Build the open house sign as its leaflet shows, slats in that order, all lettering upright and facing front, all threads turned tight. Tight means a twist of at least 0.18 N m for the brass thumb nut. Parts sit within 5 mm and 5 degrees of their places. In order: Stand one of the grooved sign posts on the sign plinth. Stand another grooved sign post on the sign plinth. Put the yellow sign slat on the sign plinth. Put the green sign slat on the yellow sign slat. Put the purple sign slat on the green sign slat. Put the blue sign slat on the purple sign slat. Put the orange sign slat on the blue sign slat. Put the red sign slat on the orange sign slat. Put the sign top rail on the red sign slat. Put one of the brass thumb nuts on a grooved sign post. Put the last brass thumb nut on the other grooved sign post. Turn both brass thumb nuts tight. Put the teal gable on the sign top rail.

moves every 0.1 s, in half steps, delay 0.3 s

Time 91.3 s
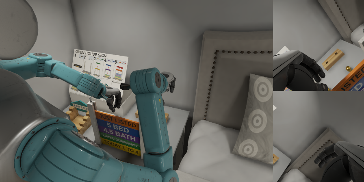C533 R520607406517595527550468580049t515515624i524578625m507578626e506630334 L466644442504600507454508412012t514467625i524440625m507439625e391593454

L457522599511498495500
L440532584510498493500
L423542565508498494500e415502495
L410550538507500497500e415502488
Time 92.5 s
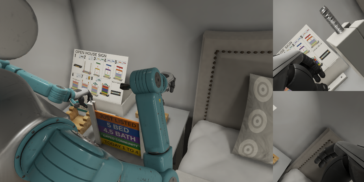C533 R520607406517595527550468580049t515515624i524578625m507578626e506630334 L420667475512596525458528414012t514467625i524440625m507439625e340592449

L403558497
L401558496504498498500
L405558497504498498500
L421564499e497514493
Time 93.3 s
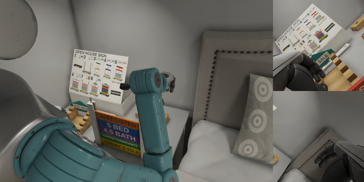C533 R520607406517595527550468580049t515515624i524578625m507578626e506630334 L383693475514595529459532415012t514467625i524440625m507439625e329594441

hold
L501500502500500500500
hold
hold
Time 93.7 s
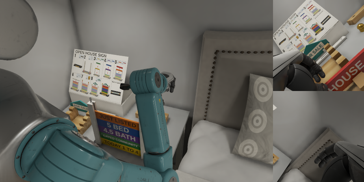C533 R520607406517595527550468580049t515515624i524578625m507578626e506630334 L381703474514595529459533415012t514467625i524440625m507439625e333601441

L500518500
L499534498t501496500i500501501m500503500
L501528497t501494500i500503501m500505500
Li500504500m500505500
Lt500498500i500506500m500503500
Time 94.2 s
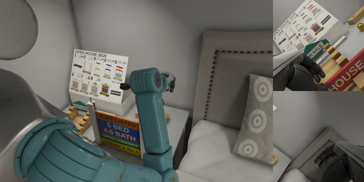C533 R520607406517595527550468580049t515515624i524578625m507578626e506630334 L381704475514595530459533415012t514467625i524440625m507439625e334602441

Lt500498499i500503499m500501499
Lt501492497i499503498m500503498
Lt501486495i499505497m499506497
Lt502483494i499506498m499507497
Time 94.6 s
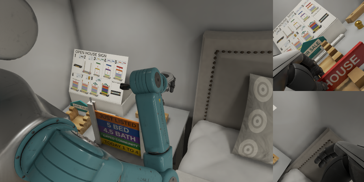C533 R520607406517595527550468580049t515515624i524578625m507578626e506630334 L381707474514595530459533415006t515464625i524443626m507443626e335605440

L500496500i499507498
L501476502
L501450502
L501426502
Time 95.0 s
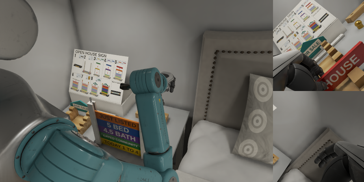C533 R520607406517595527550468580049t515515624i524578625m507578626e506630334 L381708474514595529459532415004t515462624i524443625m506443625e335605440

L500418500
L500444500
L500478500
hold
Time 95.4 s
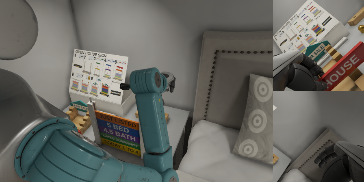C533 R520607406517595527550468580049t515515624i524578625m507578626e506630334 L381698474513595529459532415004t515462624i524443625m506443625e330598441

hold
hold
L499500498
hold
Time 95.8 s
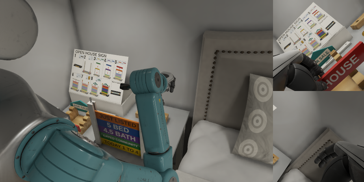C533 R520607406517595527550468580049t515515624i524578625m507578626e506630334 L381691475514595529459532415004t515462624i524443625m506443625e327592440

L499502498
hold
L499500498
hold
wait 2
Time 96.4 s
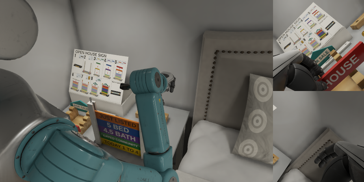C533 R520607406517595527550468580049t515515624i524578625m507578626e506630334 L381691474514595529459533415004t515462624i524443625m506443625e327592440

L536472504
L575446507
L593432510e519486518
L593432509
L593432509
